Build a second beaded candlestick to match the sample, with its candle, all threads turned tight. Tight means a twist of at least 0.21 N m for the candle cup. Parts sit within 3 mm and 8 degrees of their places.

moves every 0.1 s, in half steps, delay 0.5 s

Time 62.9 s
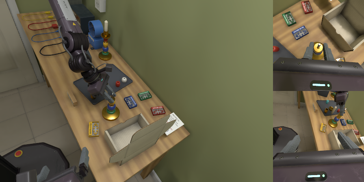C548 R470629292491557582585462536110e407578210 L498649366562578491486500401027e423550430

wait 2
L492492502
L484482502
L476474517
L469470537
L477484562
L499512579500498500500
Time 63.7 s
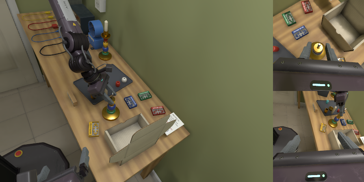C548 R470629292491557582585462536110e407578210 L498649366562578491486500401040e423551429

L511532588
L518540588
L520538590
L516538589e496502501
L513536588
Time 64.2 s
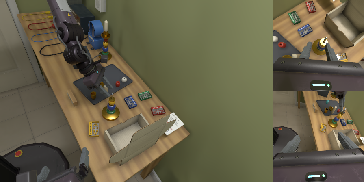C548 R470629291491557582585462536110e407578210 L493644374562578491486500401040e416546436

L516534583500498500500
L512530569
L510518545
L502510524
L500502508
